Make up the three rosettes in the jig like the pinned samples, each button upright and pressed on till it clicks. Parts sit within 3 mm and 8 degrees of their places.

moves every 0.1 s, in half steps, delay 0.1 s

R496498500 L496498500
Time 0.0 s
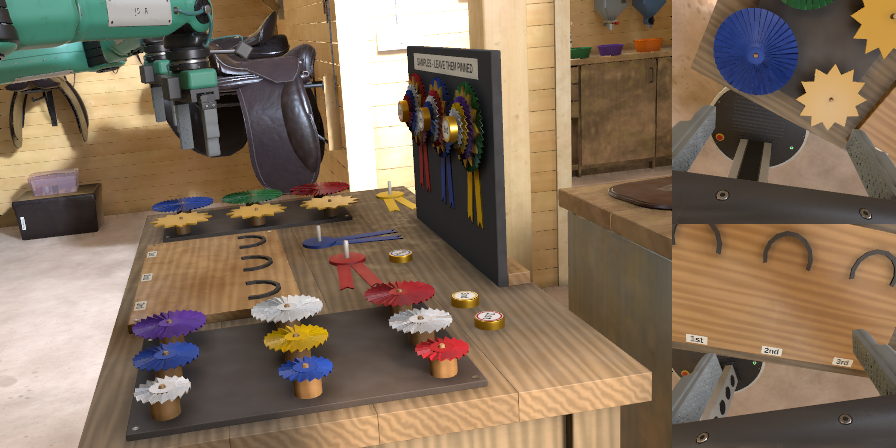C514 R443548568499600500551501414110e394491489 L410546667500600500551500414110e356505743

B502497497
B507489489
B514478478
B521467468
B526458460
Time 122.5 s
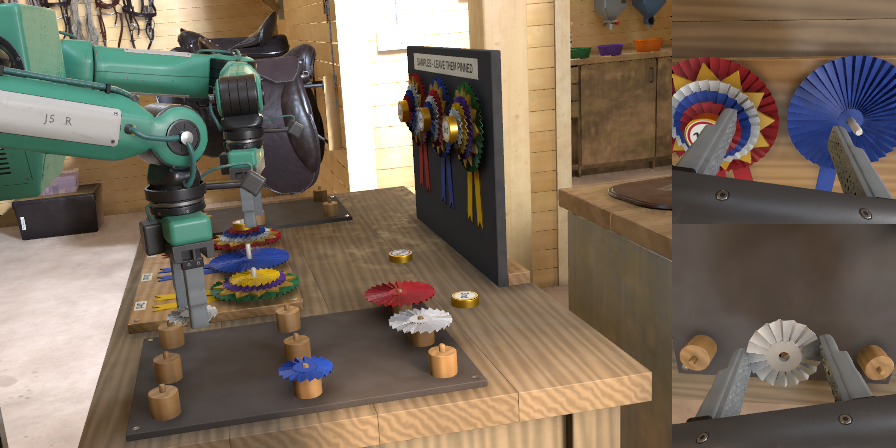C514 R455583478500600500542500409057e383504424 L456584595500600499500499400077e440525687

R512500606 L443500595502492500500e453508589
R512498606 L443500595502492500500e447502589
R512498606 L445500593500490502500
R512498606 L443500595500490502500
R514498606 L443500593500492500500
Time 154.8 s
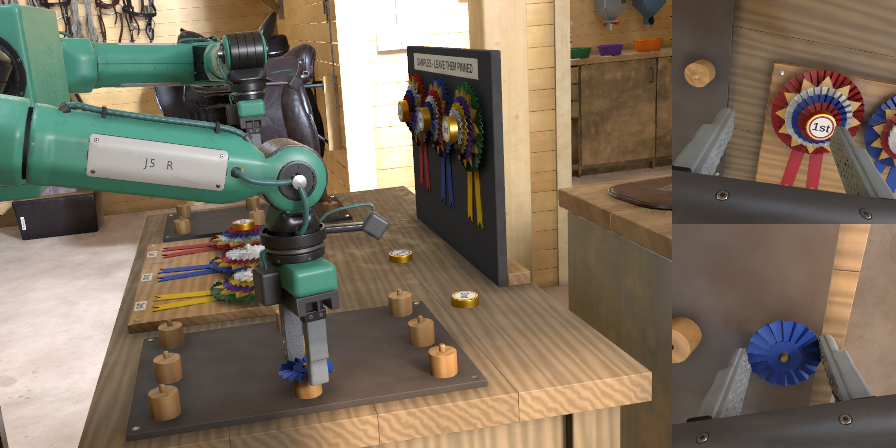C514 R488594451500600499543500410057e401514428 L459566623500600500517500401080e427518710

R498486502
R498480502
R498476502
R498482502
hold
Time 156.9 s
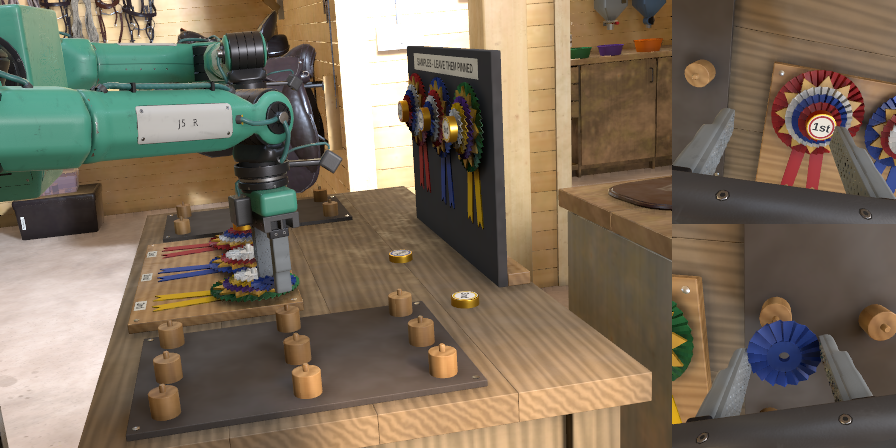C514 R475583503500600500543500410057e415519434 L459566623500600500517500401080e427518710

R472498602
R472498602e569524545
R472498602
R472498602
R472498602
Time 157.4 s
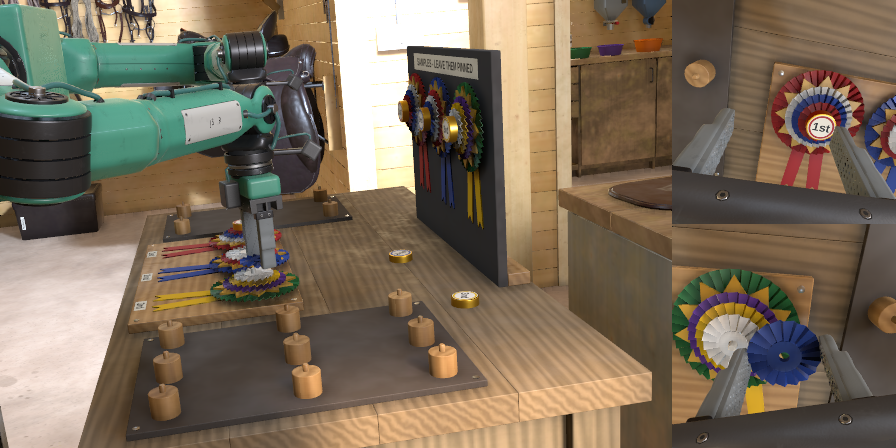C514 R467583531500600500543500410057e434527447 L459566623500600500517500401080e427518710

R472498602
R472498602
R472498600e567522583
R473498596
R477500584
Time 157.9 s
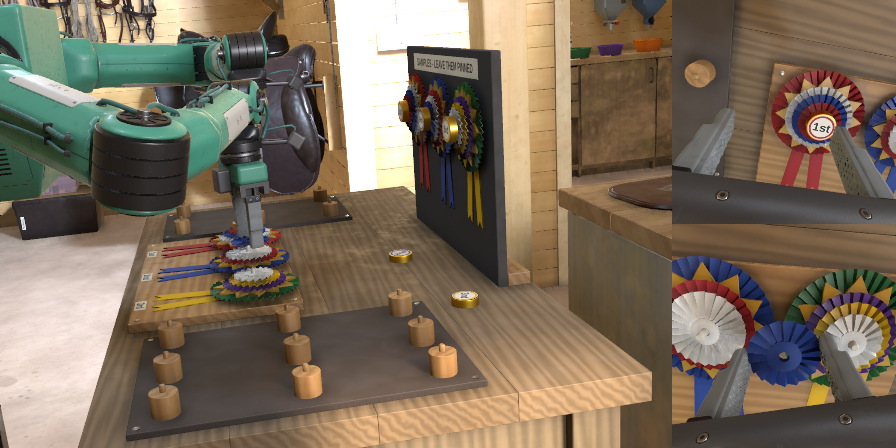C514 R461583556500600500543500410057e449533464 L459566623500600500517500401080e427518710

R479506570
R485516546
R492524524
R496516508
R498504500
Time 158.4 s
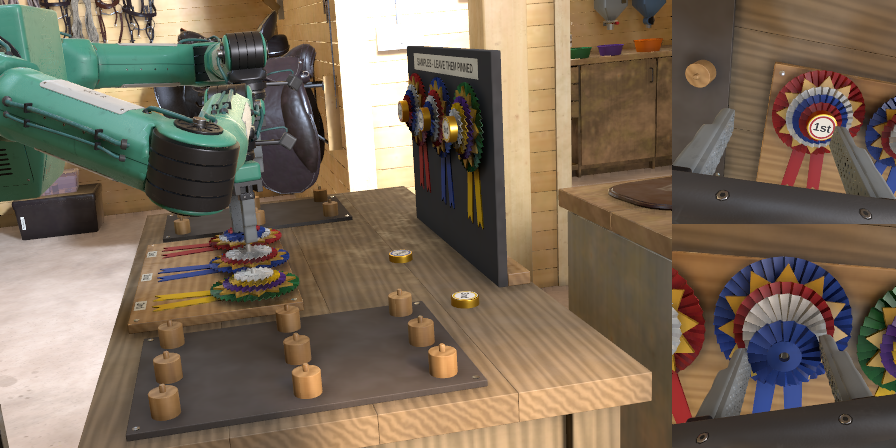C514 R456587572500600500543500410057e457539480 L459566623500600500517500401080e427518710

hold
hold
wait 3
R498500498
hold
hold
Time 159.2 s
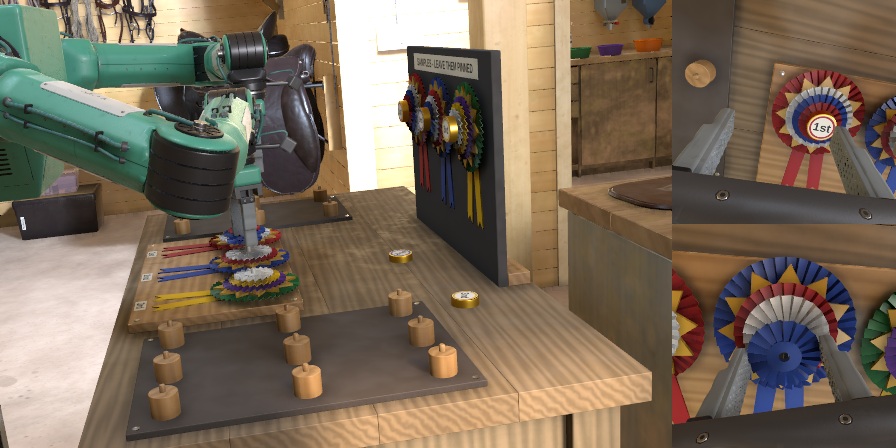C514 R456588572500600500543500410057e457539479 L459566623500600500517500401080e427518710

hold
R502498500
R506500500
R504504502
R500506502
R498508500
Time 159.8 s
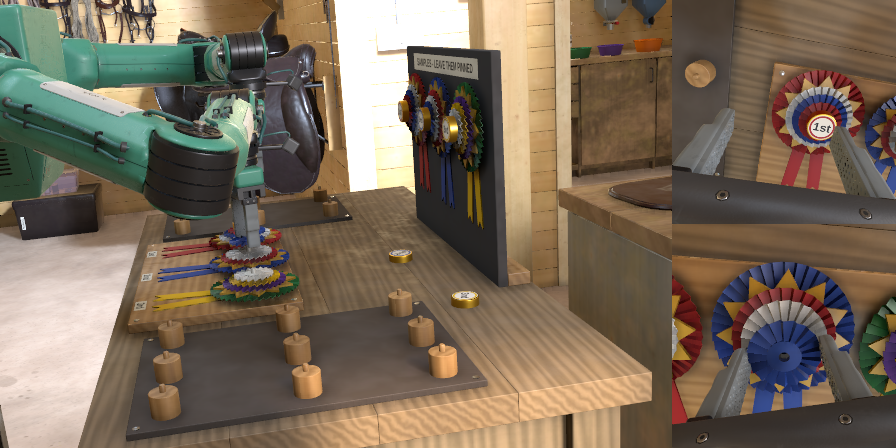C514 R457588572500600500543500410057e457540479 L459566623500600500517500401080e427518710

R498508498
R498508500
R500510500
hold
hold
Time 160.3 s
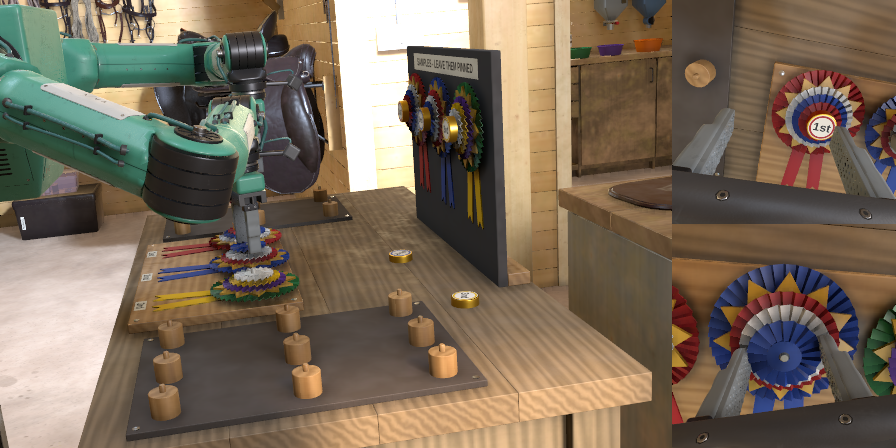C514 R458591572500600500543500410057e456541479 L459566623500600500517500401080e427518710

hold
R498498500500502500510
hold
hold
hold
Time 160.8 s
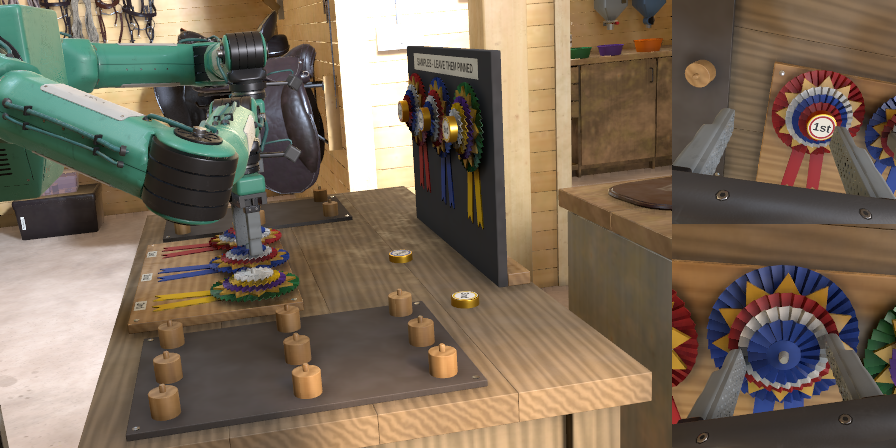C514 R458591572500600500542500409067e456541479 L459566623500600500517500401080e427518710

R500486500500498498500
R504462500500496498500
R526454500500488500500
R560468501500476500500
R584484501500470500500e512472508
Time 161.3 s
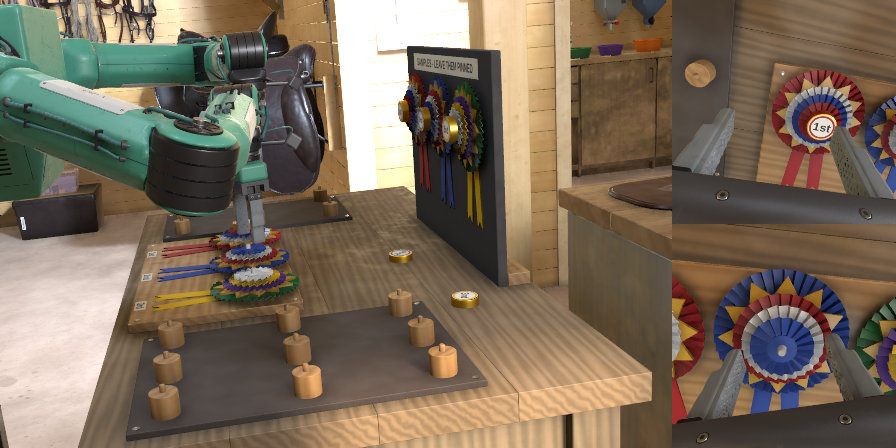C514 R462584572500600500548500412067e458536480 L459566623500600500517500401080e427518710

R596494501500466500500
R596498501500466500493
R596498499500466500500
R596498501500466498500
R596498501500466498500
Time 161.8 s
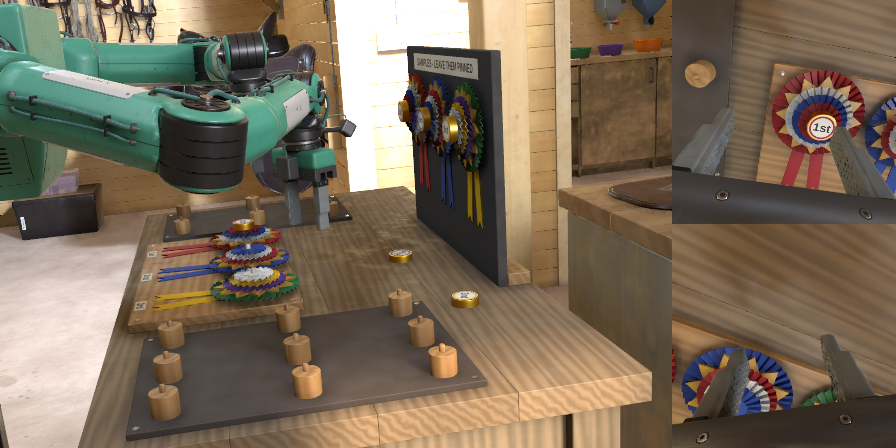C514 R487583573499600500571501430060e461532483 L459566623500600500517500401080e427518710

R594498501500466498500
R594498501500466498500e519484540
R584500501500470498500e519484542
R574504501500474498500
R552512501500480498500
